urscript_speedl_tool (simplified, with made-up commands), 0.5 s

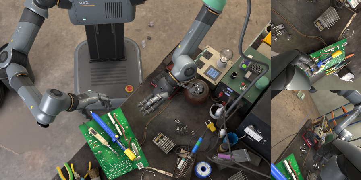R -120 1344 525, 36 90 -26, 72 -9 69, 60, tips 16 9 124, 27 85 124, 6 85 124, -16 85 121. L 73 1350 541, -76 -11 -65, 14 -99 0, 53, tips 17 -12 123, 27 -81 124, 6 -81 124, -16 -81 121. Camera 1545, 2 91 42, 100 -2 0

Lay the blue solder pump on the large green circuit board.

right: speedl(in_tool([-0.002, -0.001, -0.003, 0.00, 0.00, 0.00]), a=5)
right: rq_move(96)
right: set_thumb([0.000, 0.000, 0.000])
right: set_index([0.000, 0.000, 0.000])
right: set_middle([0.000, 0.000, 0.000])
right: set_ring([0.000, 0.000, 0.000])
left: speedl(in_tool([0.000, 0.000, 0.000, 0.00, 0.00, 0.00]), a=5)
left: rq_move(115)
left: set_thumb([0.000, 0.000, 0.000])
left: set_index([0.000, 0.000, 0.000])
left: set_middle([0.000, 0.000, 0.000])
left: set_ring([0.000, 0.000, 0.000])
